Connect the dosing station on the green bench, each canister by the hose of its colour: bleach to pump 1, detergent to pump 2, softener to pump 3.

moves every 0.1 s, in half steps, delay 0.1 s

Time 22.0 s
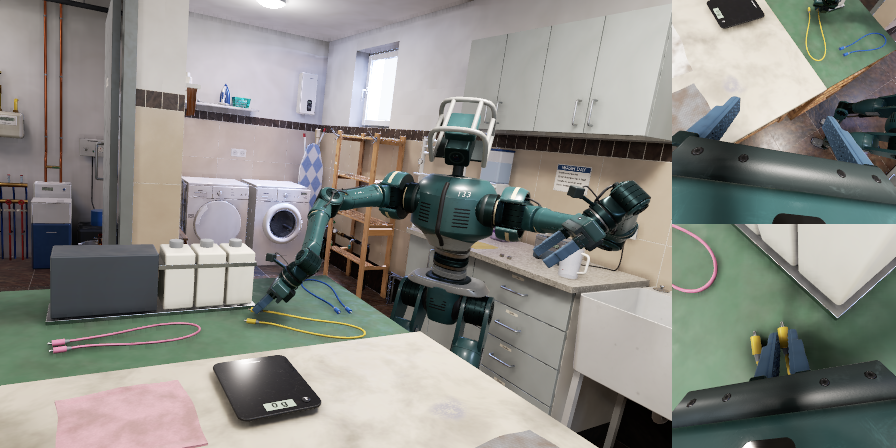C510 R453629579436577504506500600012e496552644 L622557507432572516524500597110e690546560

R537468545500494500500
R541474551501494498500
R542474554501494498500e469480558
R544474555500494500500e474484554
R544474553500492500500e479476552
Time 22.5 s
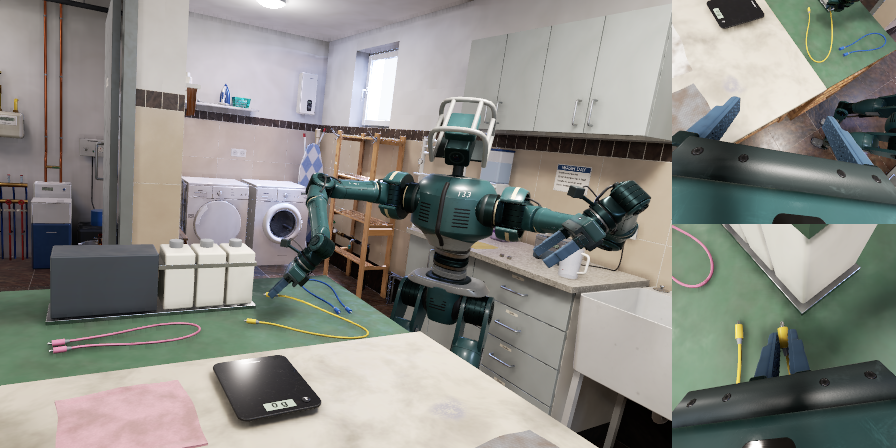C510 R463622590436577500500500600012e489545656 L622557507432572516524500597110e690546560

R544474553500492500500
R544476553501494498500
R544476555501494498500
R544474555502492501500
R544474555502492501500
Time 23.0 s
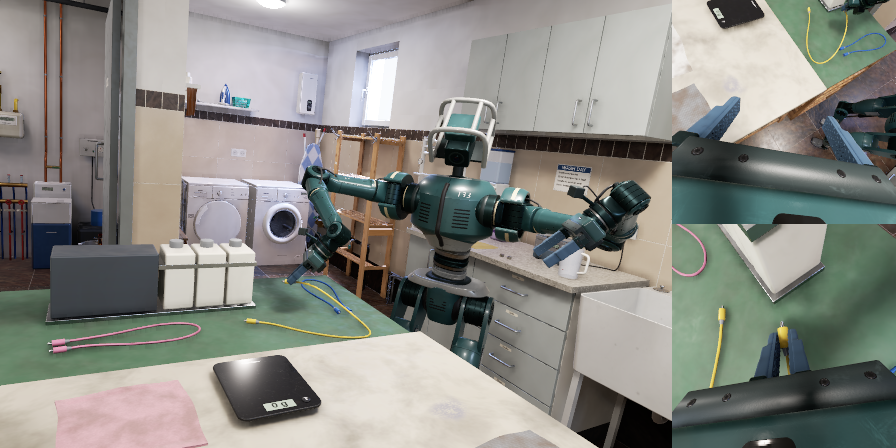C510 R476614606436577494492500600012e484539672 L622557507432572516524500597110e690546560

R544476553500494500500e494484537
R544476553500494500500
R541476551501494498500
R535480545501494498500
R526486532500496500500
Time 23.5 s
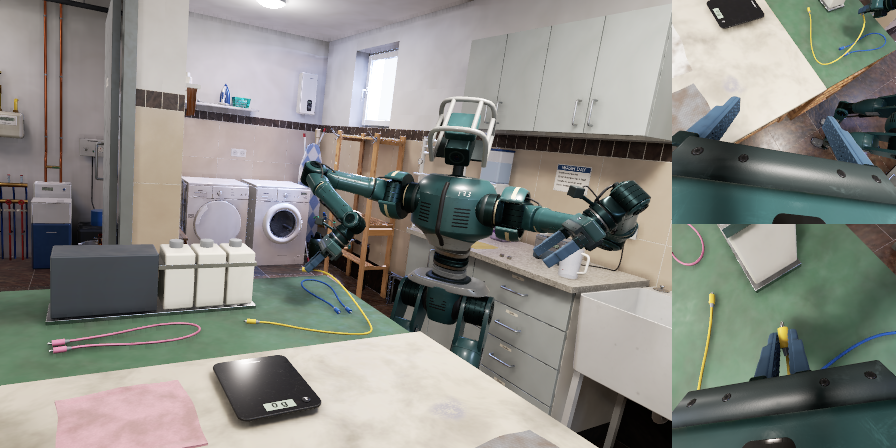C510 R488608621437577490485500599012e482537683 L622557507432572516524500597110e690545560

R517490518
R507494508502498501500
hold
R500502500
hold
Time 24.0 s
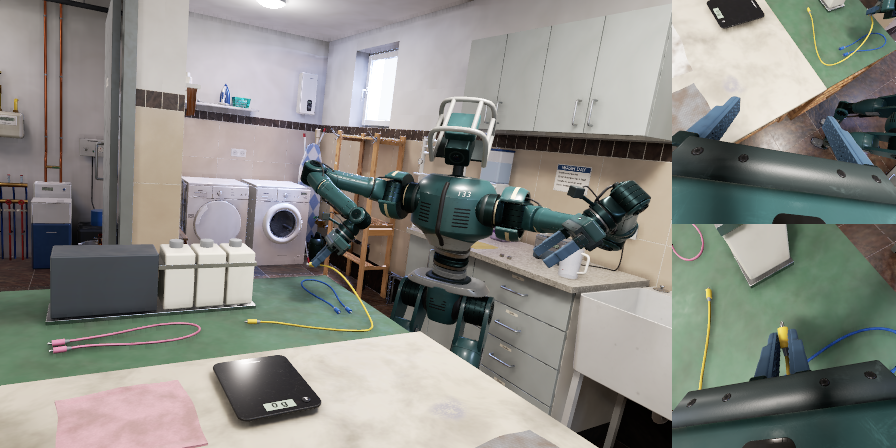C510 R491606625437577489483500599012e482536684 L622557507432572516524500597110e690545560

hold
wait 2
R502500496 B500500499
R503500495 B500499497
R504500493500498500500 B500499496
R506500489 B500499495
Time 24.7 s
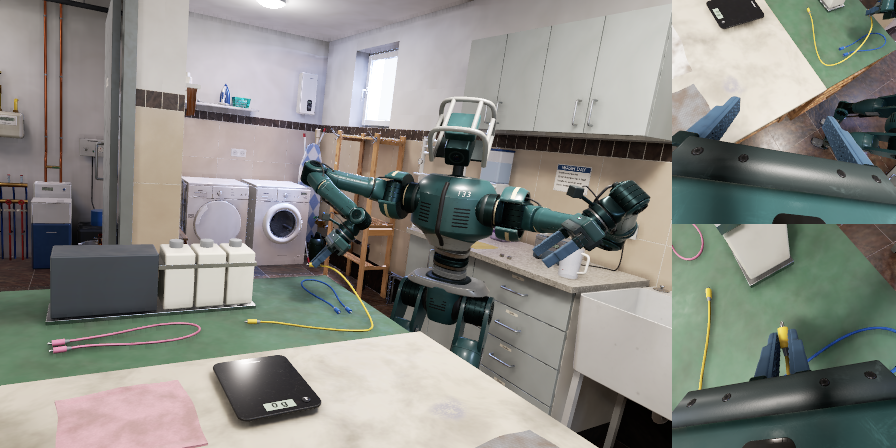C510 R491606624436577490483500599012e482536684 L621557507433572517524500597110e689545560

R507500486498498499500 B500499494
R508500484500496500500 B500498492
R509500482500496500500e504490480 B499498491
R508500480500496500500 B499498489
R512498477500494500500 B500498488
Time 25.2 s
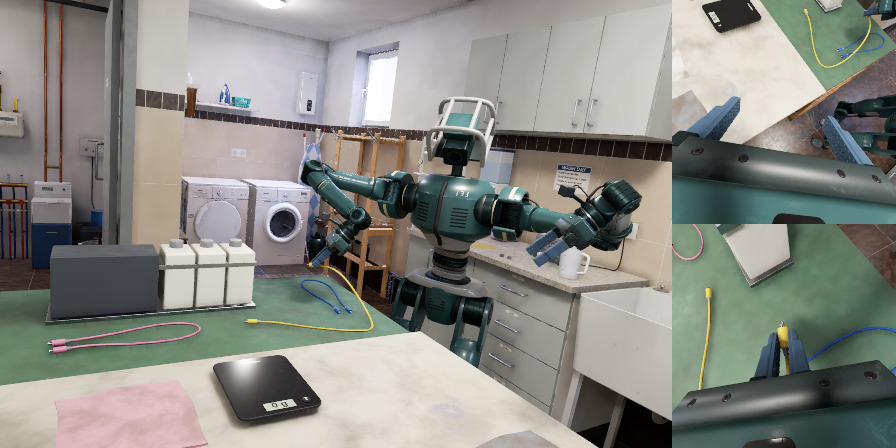C510 R491606624437577489483500599012e482535684 L616557507433572518526500596110e686546559

R513500475500494500500 B500497487
R512502473501494498500 B500497487
R515500472501494498500 B499497485
R517498468498494499500 B499497484
R518500466498492499500 B499497483
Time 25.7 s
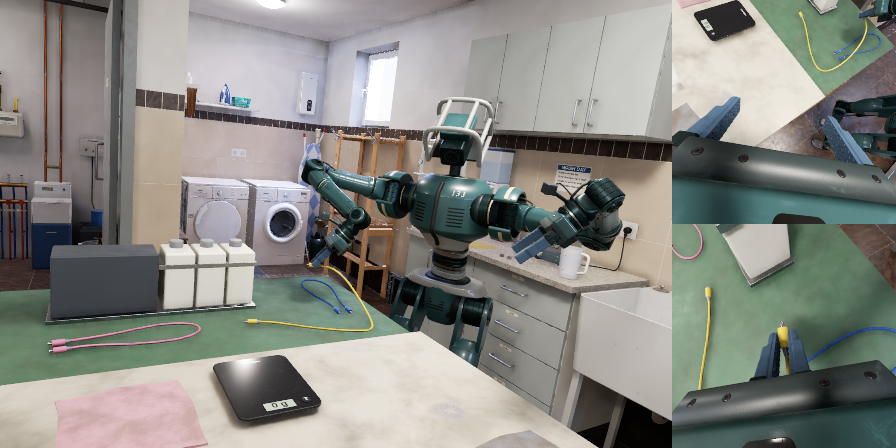C510 R491606624437577490483500599012e483535685 L606557508434572522532500595110e678546555

R519502465500492500500 B500496482
R520500463500492500500 B500496481
R521500461500492500500e510494460 B500496480
R521500459500492500500e510496460 B499496480
R522500458500492500500e509496462 B499495479
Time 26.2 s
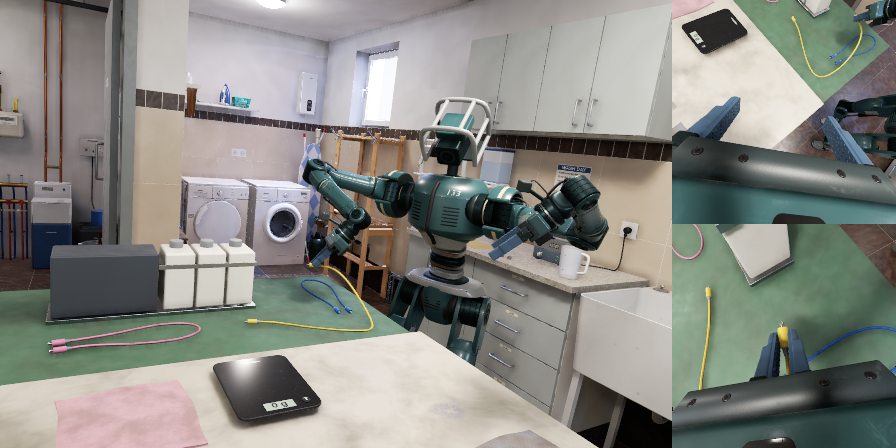C510 R491606624437577489483500599012e484535685 L594557510436572526538500593110e670546553

R521500457500490500500e512498461 B499495478
R521500457500490500500 B499495477
R523500456498490499500 B499496477
R524500454498490499500 B500496476
R525500452500490500500 B500495476
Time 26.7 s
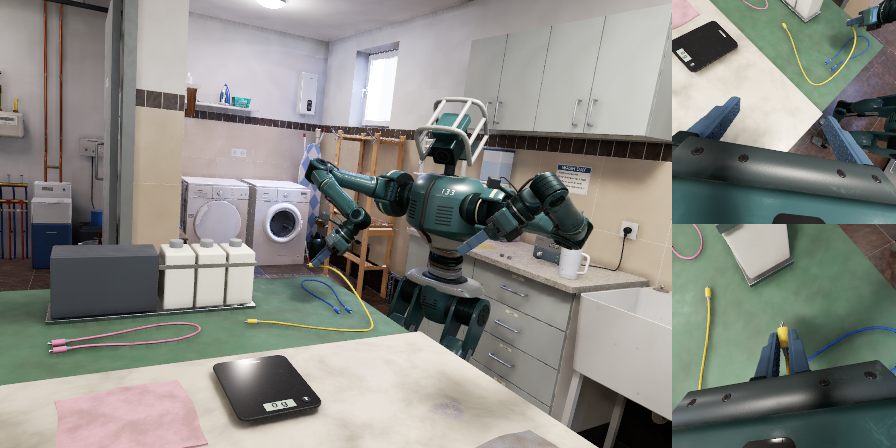C510 R491606624437577489483500599012e487535687 L577557515438572532546500589110e655546550

R525500452500490500500 B499495476
R524500454500490500500 B499495476
R525500452500490500500e515498458 B499495475
R526500450500490500500 B499494475
R525500452500490500500 B499495475
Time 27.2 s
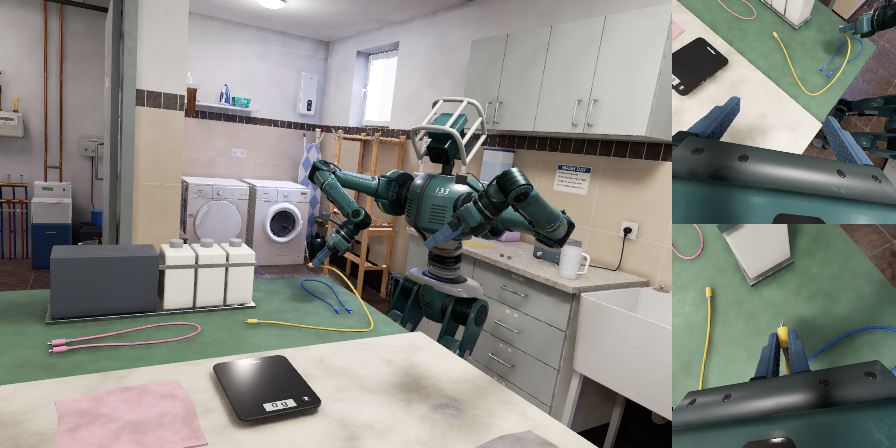C510 R491606624437577489483500599012e489535689 L563557520441572537553500585110e645546549

R525500452498490499500 B499495475
R526500450498490499500 B499495475
R525500452500490500500 B500495476
R524500454500490500500 B500495476
R522500453500490500500 B499495476
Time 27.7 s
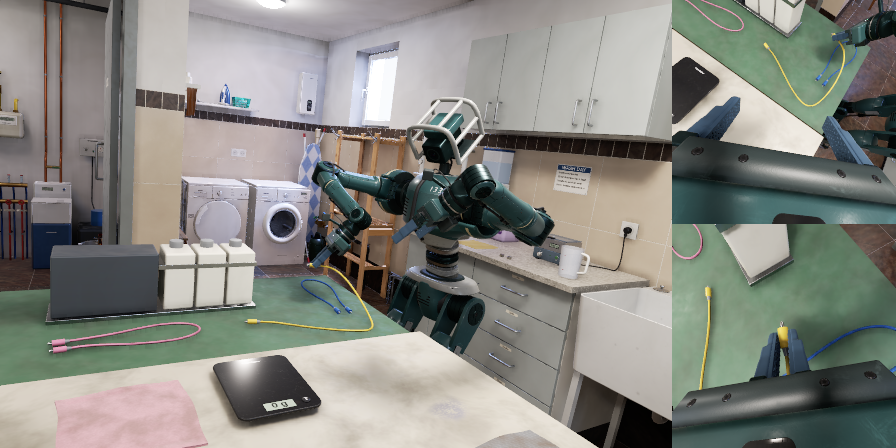C510 R491606624437577490484500599012e493537691 L546557528445572542561500579110e631546548

R524498454500490500500e516500465 B499495476
R524498454500490500500e517500464 B499495476
R523500456500490500500e518498466 B499495477
R522502458498490499500e517500468 B499495478
R521500459500490500500e514508469 B500496479
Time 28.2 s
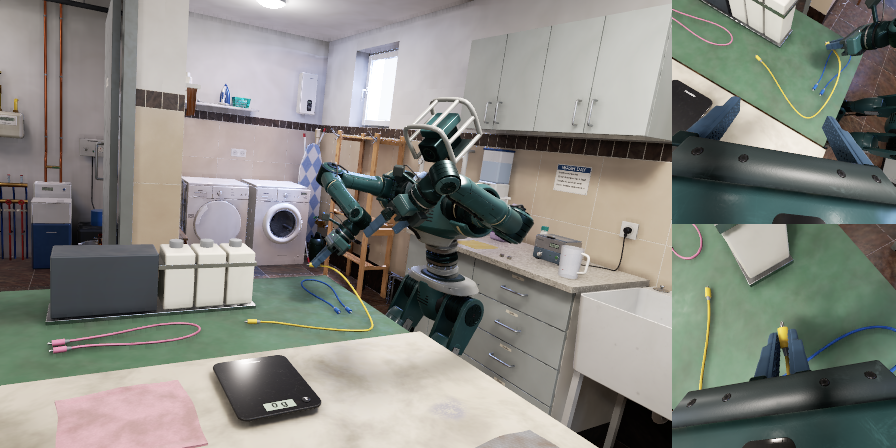C510 R491606625437577490483500599012e497537694 L532557536449572547568500573110e618546549

R521498459500492500500e513508471 B500496480
R521500461500492500500e515504472 B499496480
R520500463500492500500 B499496480
R518498466497492501500 B499496482
R518500466498494499500 B500496483
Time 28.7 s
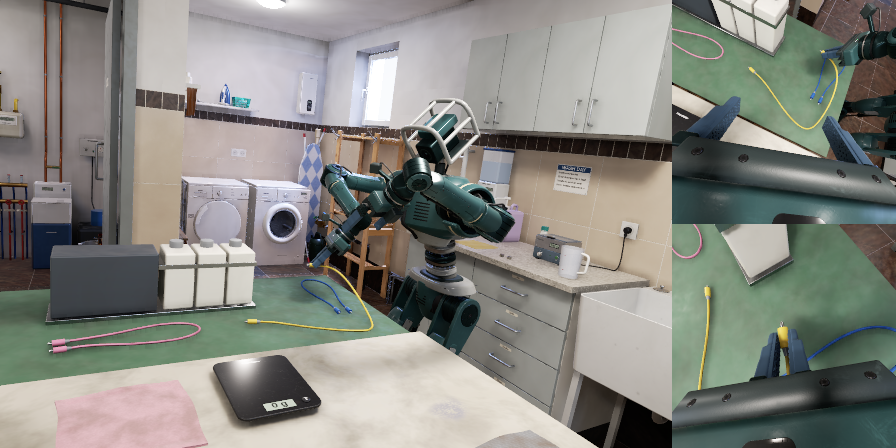C510 R491606625437577490483499599012e501538696 L520557544453572551574500568110e607546551

R515500467500494500500 B500497484
R514500469500494500500 B500497485
R514500473500494500500 B499497486
R515500476500494500500 B499497487
R511500479500494500500 B500498488
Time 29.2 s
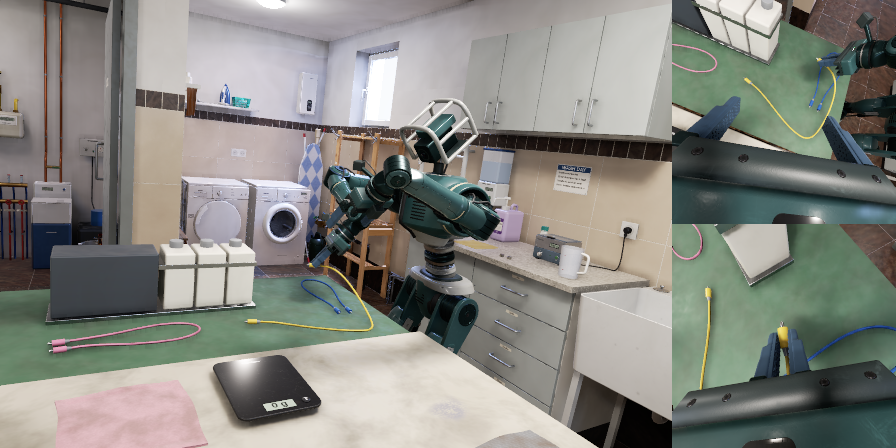C510 R491606625437577489483500599012e504540698 L511557551456572554577500563110e598546553

R509500478 B500498489
R508500481500496500500 B500498490
R508500484 B500498492
R507500486 B500499494
R506500489500498500500 B499499495
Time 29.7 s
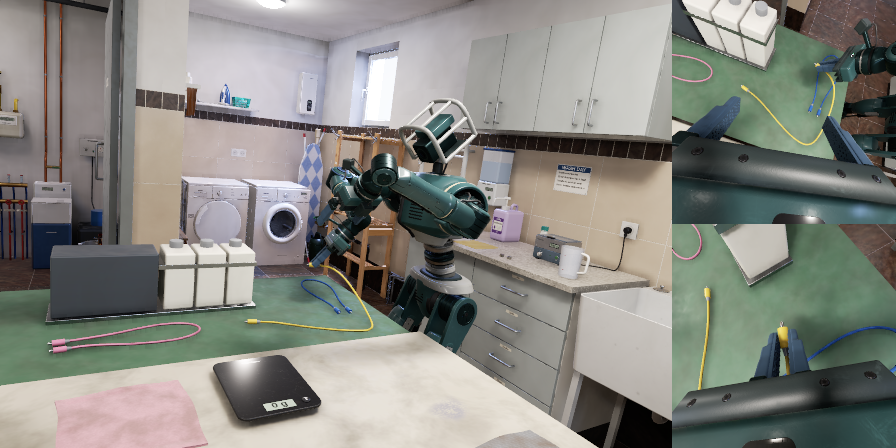C510 R491606625437577489483500599012e507541699 L506557556458572555580500560110e592546554

R505500491 B500499496
B500499497
R501500498
hold
hold
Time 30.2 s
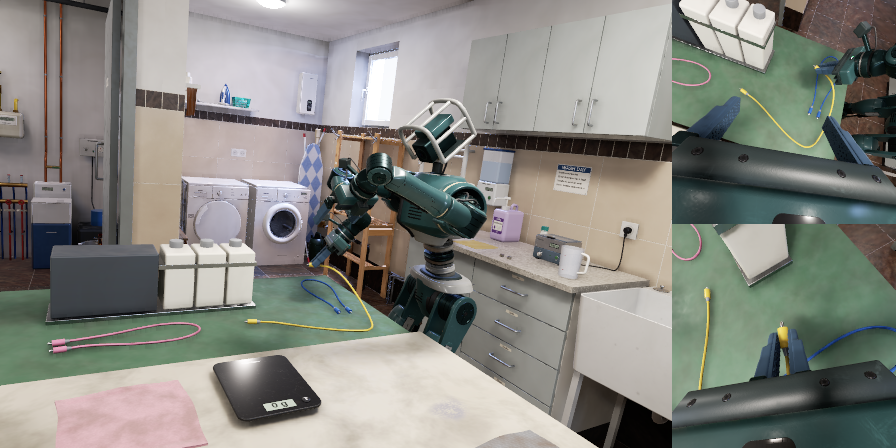C510 R491606625437577490484500599012e508541700 L504557558459572556581500559110e591546555

L492512503500494500460
L478526507500484500460
L462548512498472499460
L448566513499460497460
L437580517499452497460
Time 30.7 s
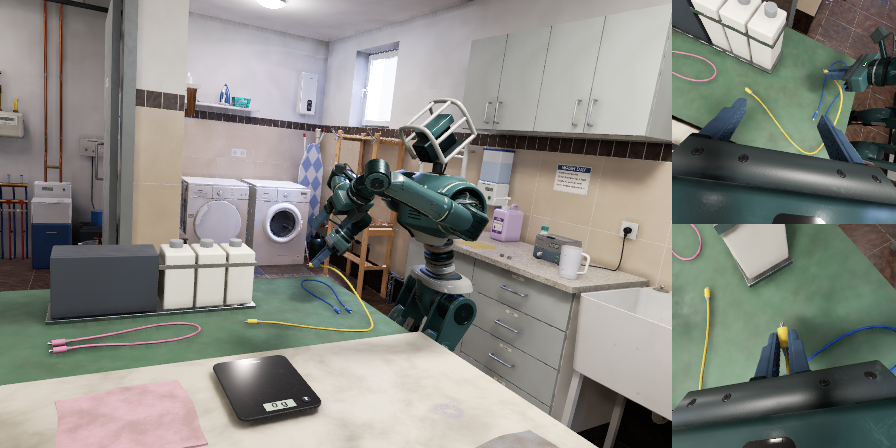C510 R491606625437577490484500599012e508541699 L499562559453572550573500568090e593548554

L432586518499448497460
L431588520499446497462
L432590518499446497500
L432590518499446497500
L433590519499446497500
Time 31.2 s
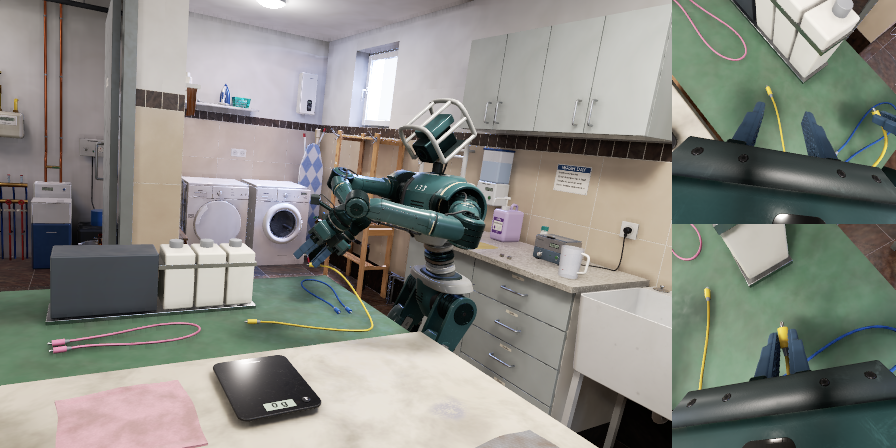C510 R491606625437577490484500599012e508541699 L481585564438575523534499594045e590554555

L436590518499448497500
L441592517499450497500
L453590512501460498500e444526529
L469584508500472500500e455524526
L483564502498484499500e475522518
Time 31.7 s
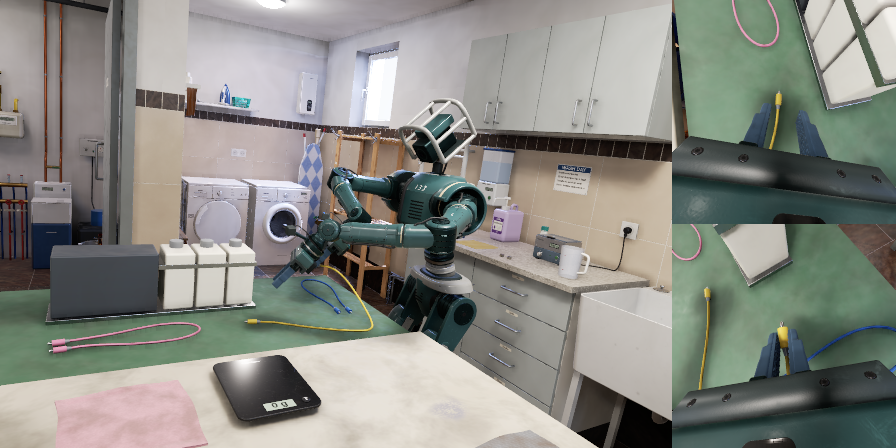C510 R491606625437577490484500599012e508541699 L465610568436577494489499599034e575561561

L494542499
L501520498
L500506500
L500500500
hold
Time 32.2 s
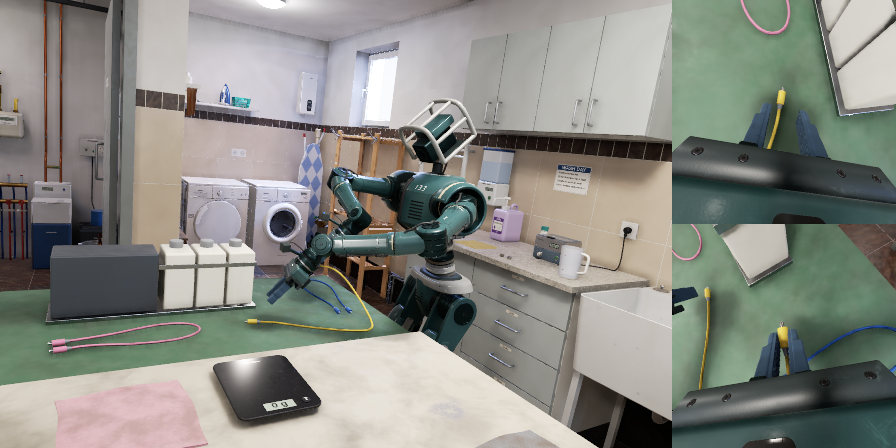C510 R491606625437577490484500599012e508541699 L463620568437577488482500598034e571564564

L498502499
L492512498
L484524496500498500500
L472540492
L465550489500498500500
L466552491500498500500
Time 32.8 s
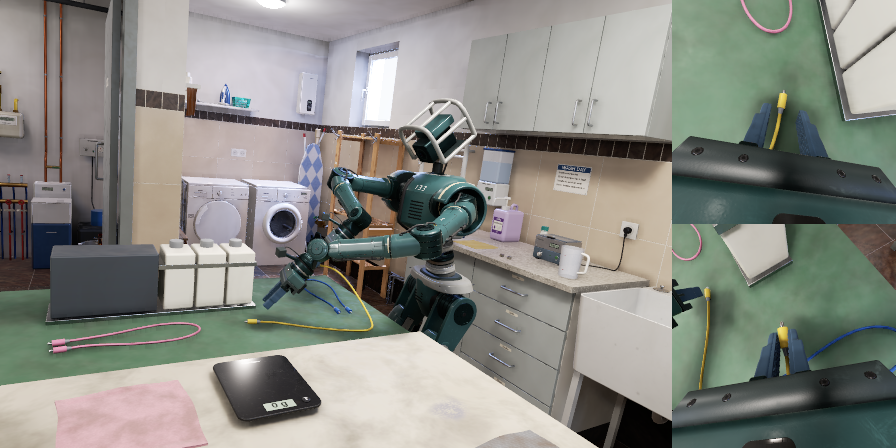C510 R491606625437577490484500599012e508541699 L460625567437577488481500598034e568567567

L472546494
L480536496499498502500
L488526496
L493516496
L496508498
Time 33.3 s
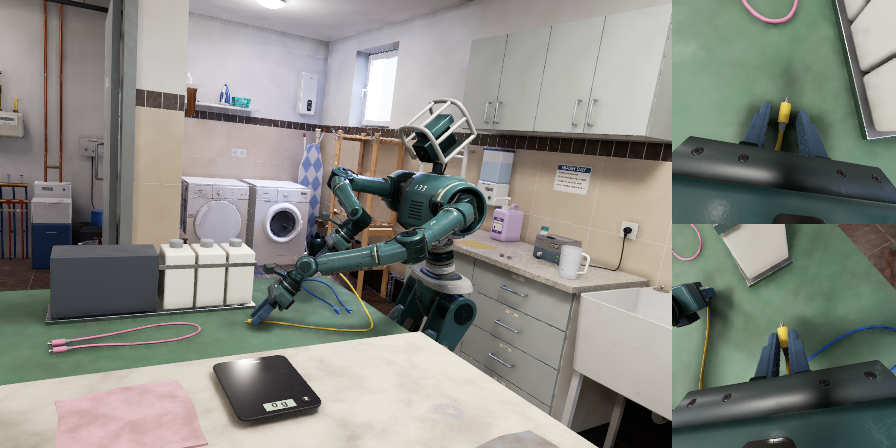C510 R491606625437577490484500599012e508541699 L453637566437577487480500598034e560573575

L497504501
hold
hold
hold
hold
hold
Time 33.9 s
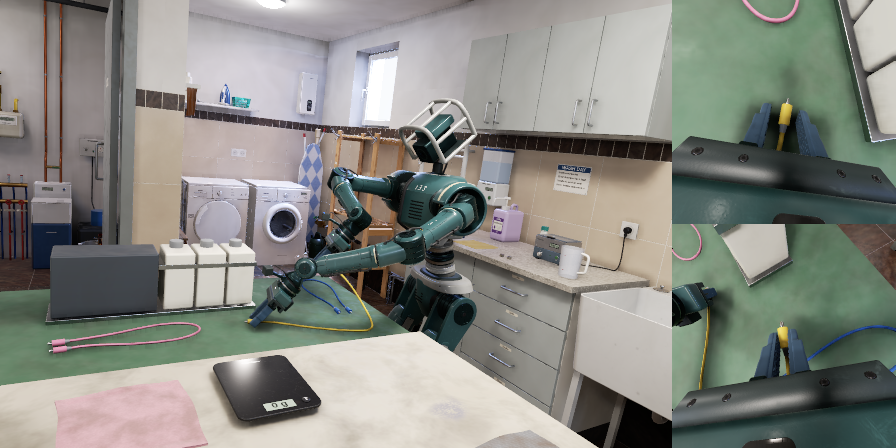C510 R491606625437577490484500599012e508541699 L453637565437577487480500598034e559573575

L500504500502500501466
hold
L498502504
L498502508501502498500
hold
hold
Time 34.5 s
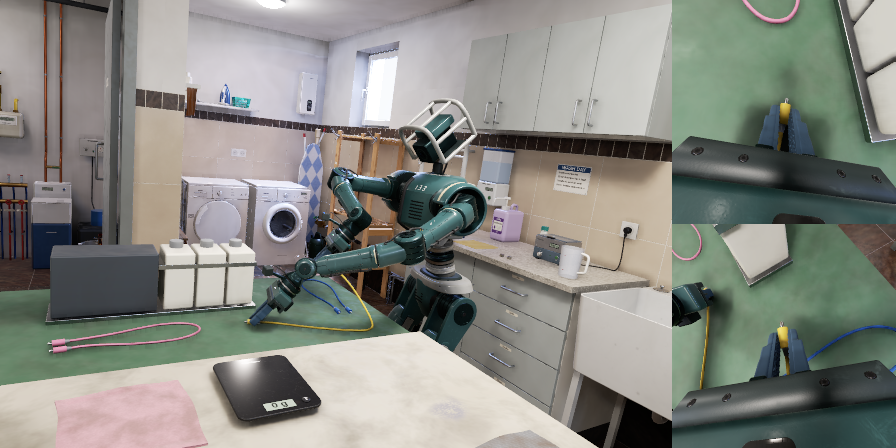C510 R491606625437577490484500599012e508541699 L453637566437577487480500598013e559573575

hold
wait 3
L500494500
L500484500
R498494504 L501462503
R496486507500498500500 L503442508
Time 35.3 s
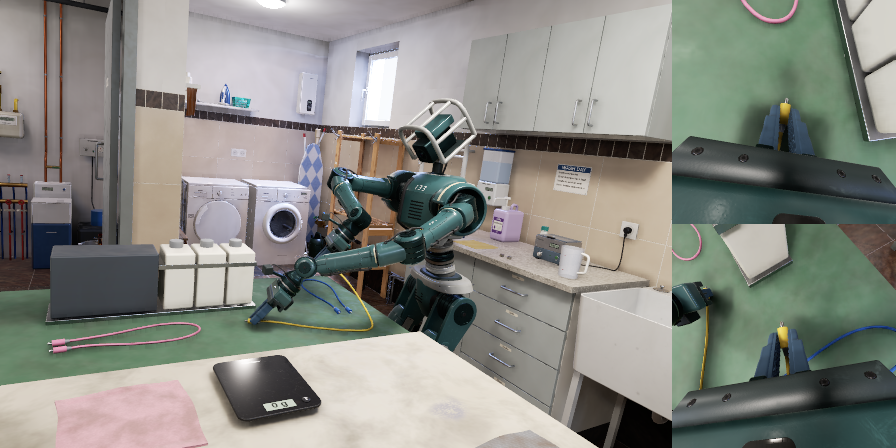C510 R491606625437577490484500599012e508541699 L453636566437577487480500598013e560573575

R493474512 L504424514500498500500
R491462518500496500500 L508412520500496500500
R485452524500496500500 L511404526500496500500
R483448527500496500500 L511404531500496500500
R483446527500496500500 L511404531501496498500e504452488
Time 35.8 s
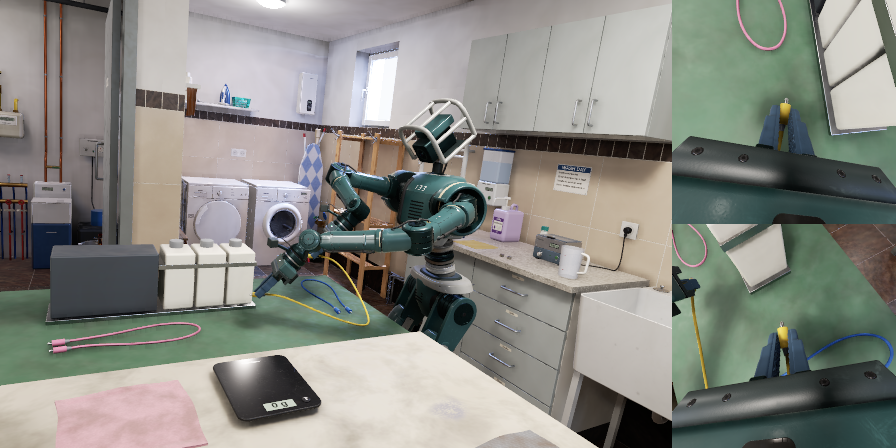C510 R489598629437577488481500598012e505536705 L454615570437576486478500598013e563564569

R483446527500494500500 L513404532501496498500
R482450534501494498500 L515412540500494500500
R478456542500492500500 L518426548500492500500
R468468556500490500500 L524446562501490498500
R460480567500488500500 L530462577501490498500
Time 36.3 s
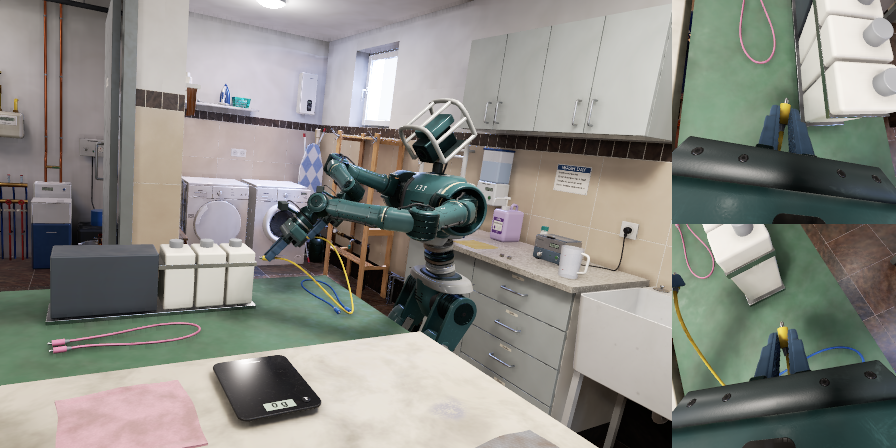C510 R484584638438577484476500597012e502528718 L458591580438576482472500596013e564553567

R456488579502486501500e490490596 L533478588500488500500
R453492584502486501500 L535484593500486500500
R453494584501486498500 L535488596499486497500
R453494584501484498500 L536488594499486497500
R453492584500484500500 L536488594501486498500e460484538
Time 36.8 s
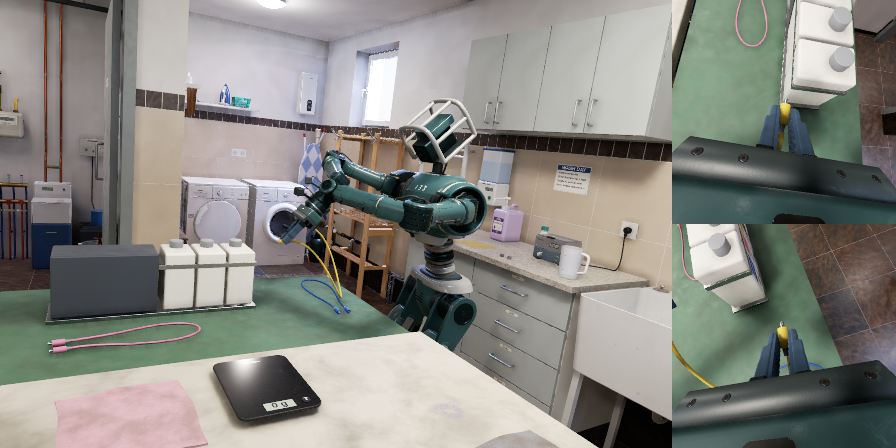C510 R472581658440577477463500593012e500527745 L467584603440576475461500592013e559549571

R455492585500486500500 L536488594500486500500e456484545
R455492585500486500500 L538488595500486500500e455482551
R453494584500486500500e533516588 L536490594501486498500e453488559
R453494586502484501500e535514579 L536488594501486498500
R453492584502484501500e536516573 L536486594501486498500
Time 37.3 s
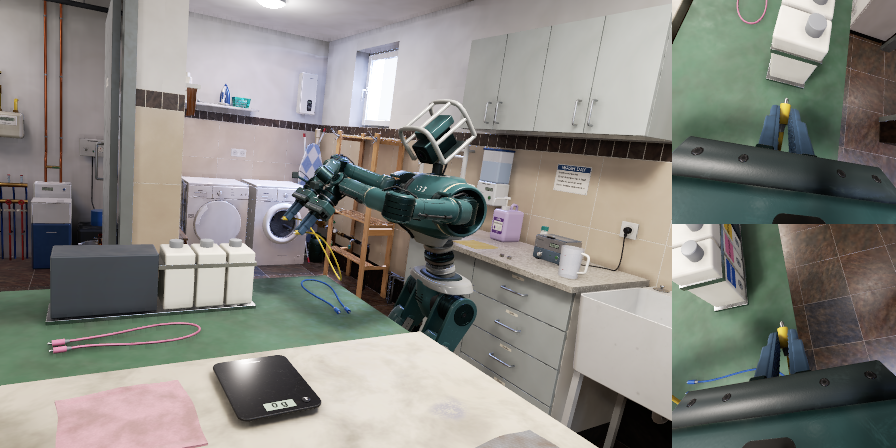C510 R460579681444577468450500587012e506531772 L477580629444576467449500586013e547545583

R458496580501486498500e535518562 L535488588498488499500e460472572
R464494569500488500500 L530490577498488499500e472450566
R473496551500492500500 L523494555501492498500e484450552
R483498532502494501500 L514496534501494498500e493460535
R491498513 L506498514
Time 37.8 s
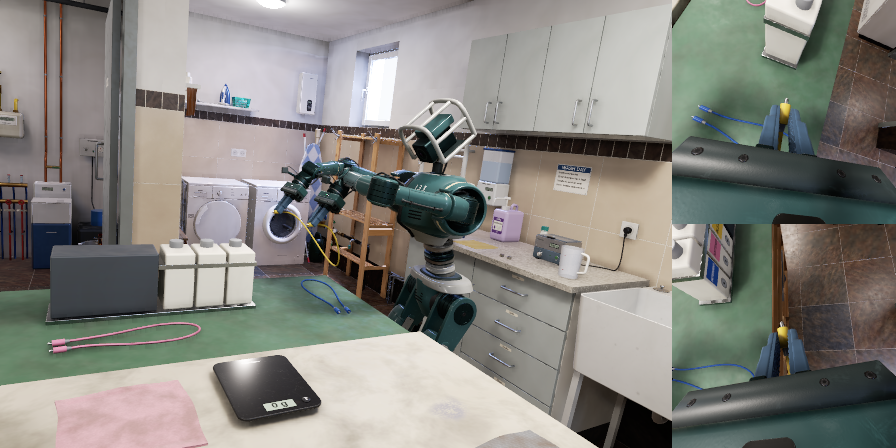C510 R449577702449577461440500580012e515535788 L486577652449576461440500580013e538535602

L502498505
L500500500
hold
hold
B500500499
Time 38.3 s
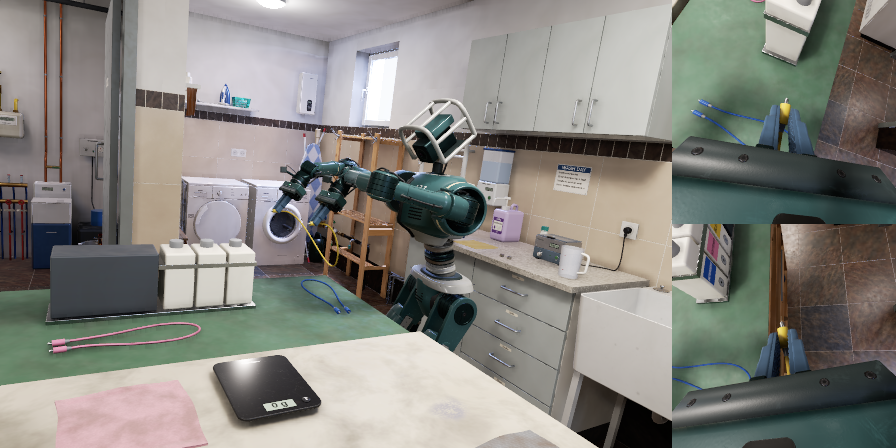C510 R448577702449577461439499579012e515535788 L486577653449577461439500579013e538534603

B501497494
B503493485
B505487474
R498502504498500499500 B507482464
B509478454
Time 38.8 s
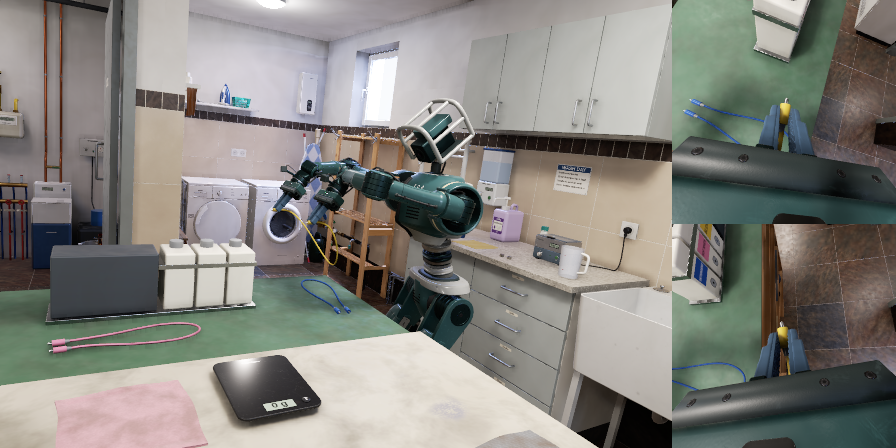C510 R447576711447577464443499582012e517535794 L483577660447577463442500582013e532534608

B510474446
B511470438
B511467432
B512465428
B513463425
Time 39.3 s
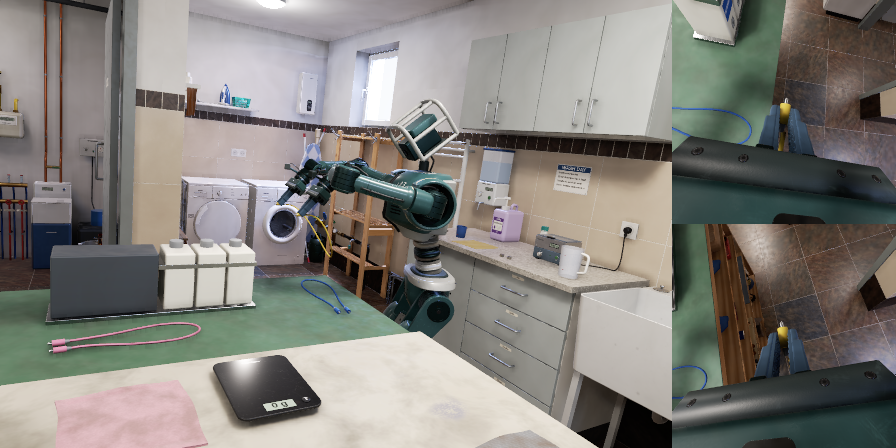C510 R447577763440576477464500593012e538535829 L470577705440577476463500593013e503534647

B513462423
B513462422
B512463424
B512465427
R501498498 B512467431
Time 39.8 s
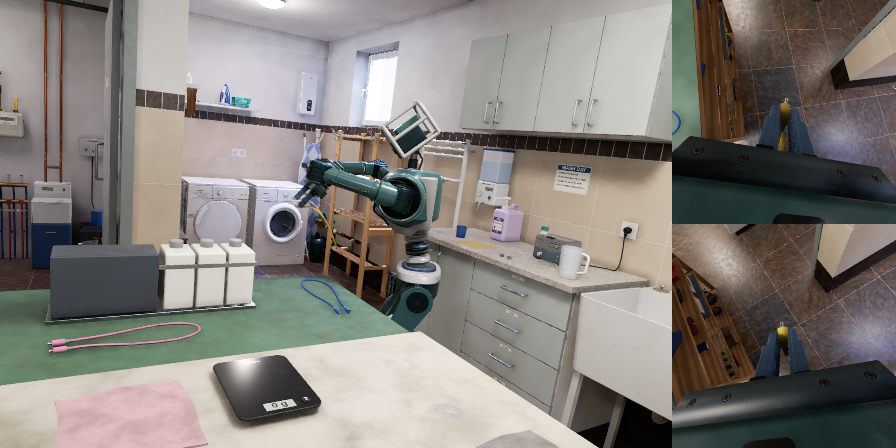C510 R461577817436576493489500599012e563535855 L468577755436577493489500599013e486534685

B511470437
B510473444
B508477453
B507482462
B505487472
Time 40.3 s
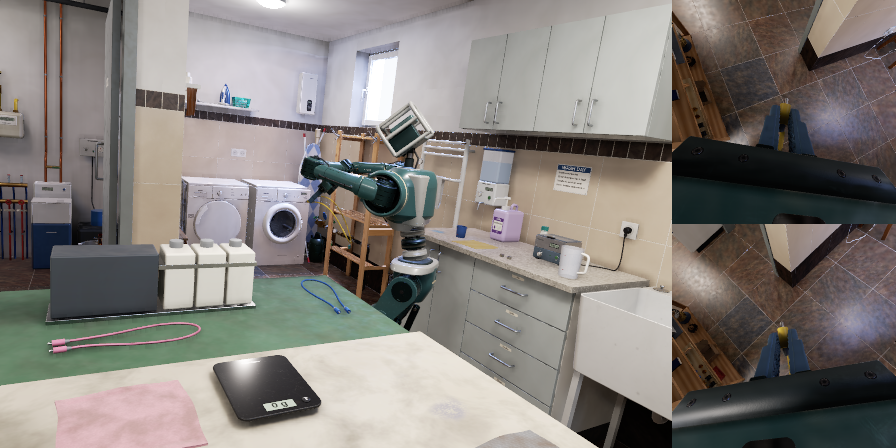C510 R486577862436576508513500599012e596535876 L478577801436577508513500599013e479534731

B503492482
B502496493
B505498504
B513497515
B522494524
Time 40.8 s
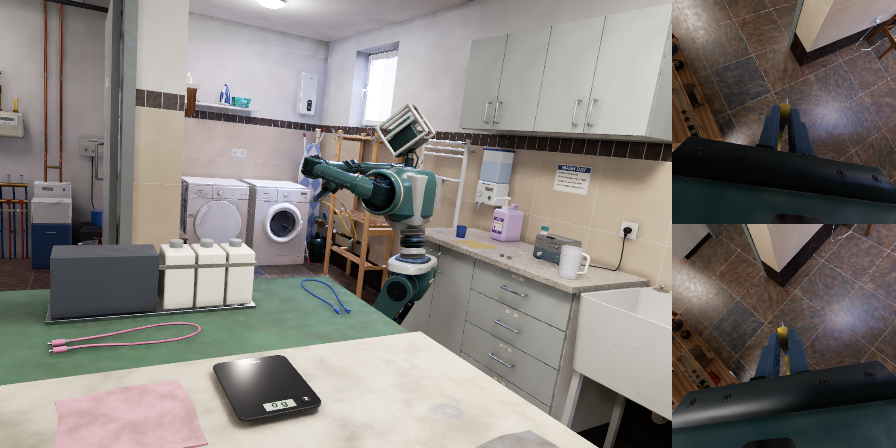C510 R490576869436576511517500599012e596535879 L480577808436576511517500599013e477534736

L496502503 B531491533
B540488543
B547487551
B553486557
B558485562
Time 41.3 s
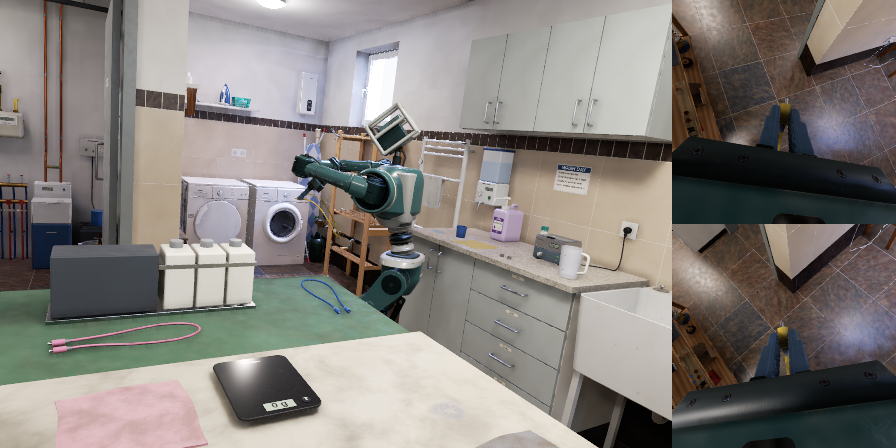C510 R461576868435576502504500600012e567535892 L459577806436576502503500600013e467534734

B562484567
B565483571
B567483572
B567483572
B565484571
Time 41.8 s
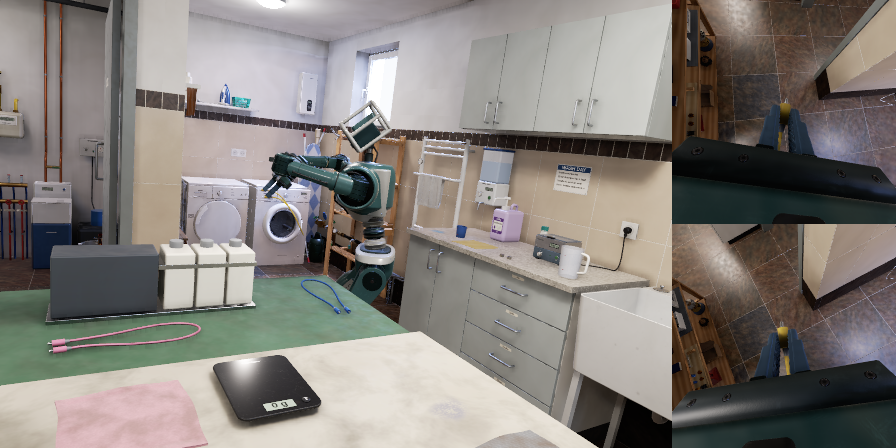C510 R407577856437576486478500598012e504535905 L421577795437577486478500598013e447534727

B563485568
B559485564
B554486558
B547487552
B540489544
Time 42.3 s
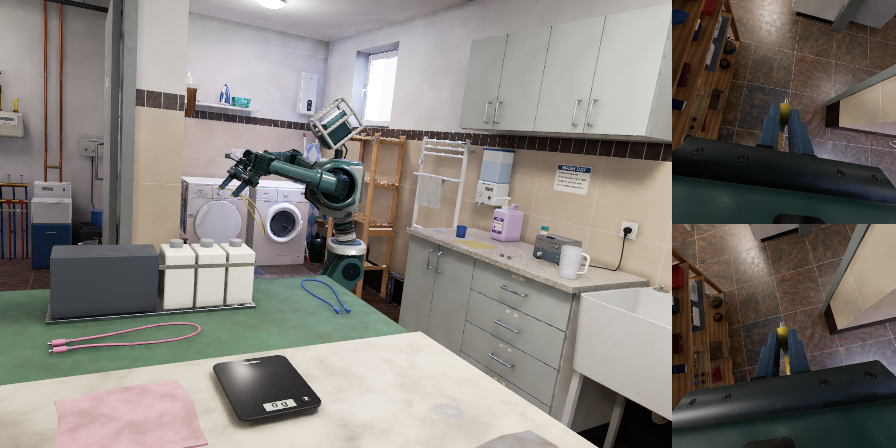C510 R359577830443577471455500589012e441535902 L388577774443577471454500589013e430534716

B532491536
B524493526
B515495516
B506498507
B502498505
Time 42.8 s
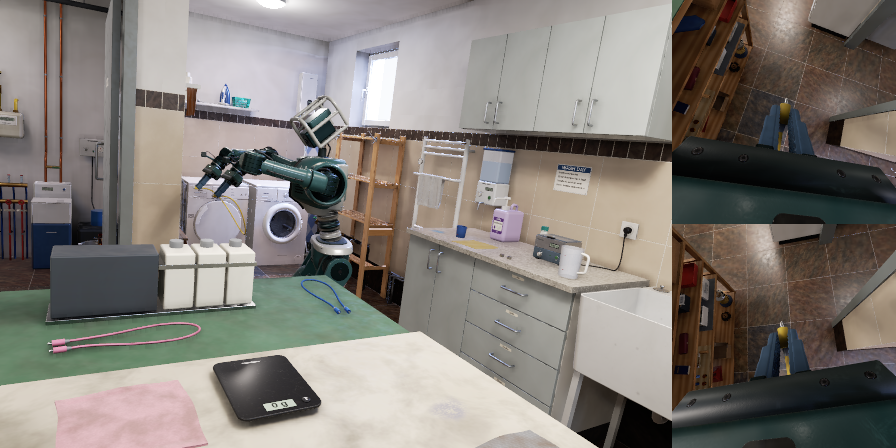C510 R338577813447577464444500583012e411535894 L374577762447577464444500583013e422534708

B504496509
B509493517
B514490525
B518487533
B522484539
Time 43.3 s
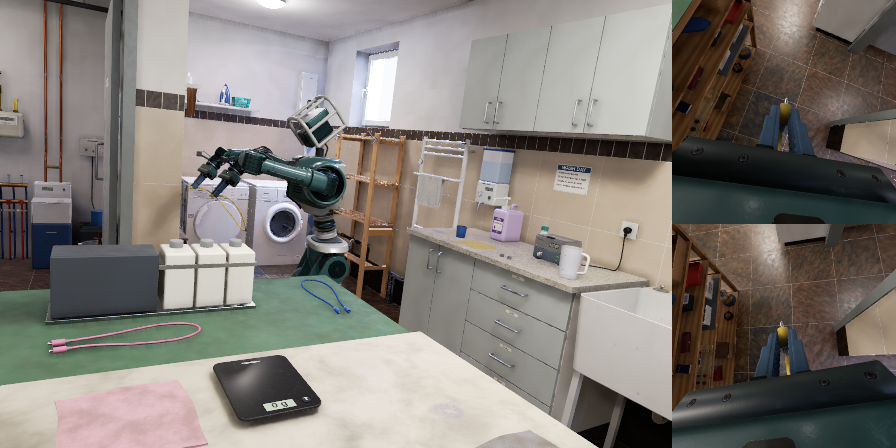C510 R332577806449576461439500579012e397535890 L371577756449577461439500579013e422534706

B525482545
B528480551
B531478557
B534476562
B537475567
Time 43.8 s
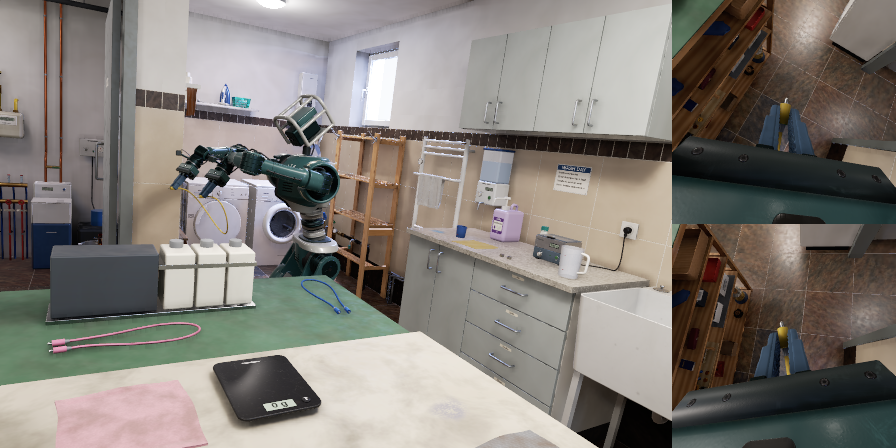C510 R315576781457576452425500566012e360535875 L362577740457577452425500566013e422534700

B539473571
B541472575
B543471579
B545470581
B546469582
